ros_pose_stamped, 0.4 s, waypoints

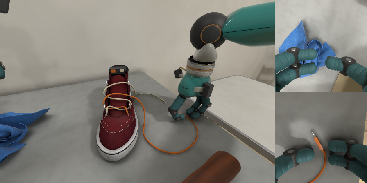R 441 -222 803, 1 -1 -100, 18 -98 1, 18, tips 0 -18 129, 12 17 131, -12 18 131. L 440 193 962, 16 -2 -99, -88 -45 -14, 11, tips 0 14 129, 12 -14 131, -12 -13 131. Base. Head -12 30. Camera 197 -19 1058, 85 -18 -50, -21 -98 0
right_pose: {position: {x: 0.4407, y: -0.2219, z: 0.8032}, orientation: {x: 0.996, y: 0.088, z: 0.003, w: 0.003}}
right_gripper: {position: 0.0184}
right_thumb: {thumb_x: 0.0000, thumb_y: -0.0182, thumb_z: 0.1293}
right_index: {index_x: 0.0115, index_y: 0.0171, index_z: 0.1305}
right_middle: {middle_x: -0.0115, middle_y: 0.0175, middle_z: 0.1308}
left_pose: {position: {x: 0.4402, y: 0.1927, z: 0.9622}, orientation: {x: -0.849, y: 0.522, z: -0.074, w: 0.036}}
left_gripper: {position: 0.0110}
left_thumb: {thumb_x: 0.0000, thumb_y: 0.0144, thumb_z: 0.1294}
left_index: {index_x: 0.0115, index_y: -0.0138, index_z: 0.1309}
left_middle: {middle_x: -0.0115, middle_y: -0.0134, middle_z: 0.1307}
base: {forward: 0.0000, left: 0.0000, turn_left: 0.000}
head: {pan: -0.209, tilt: 0.526}

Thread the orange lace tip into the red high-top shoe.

right_pose: {position: {x: 0.4407, y: -0.2216, z: 0.7960}, orientation: {x: 0.996, y: 0.088, z: 0.003, w: 0.003}}
right_gripper: {position: 0.0188}
right_thumb: {thumb_x: 0.0000, thumb_y: -0.0180, thumb_z: 0.1299}
right_index: {index_x: 0.0115, index_y: 0.0179, index_z: 0.1303}
right_middle: {middle_x: -0.0115, middle_y: 0.0174, middle_z: 0.1306}
left_pose: {position: {x: 0.4402, y: 0.1926, z: 0.9621}, orientation: {x: -0.849, y: 0.522, z: -0.074, w: 0.036}}
left_index: {index_x: 0.0115, index_y: -0.0137, index_z: 0.1310}
left_middle: {middle_x: -0.0115, middle_y: -0.0136, middle_z: 0.1307}
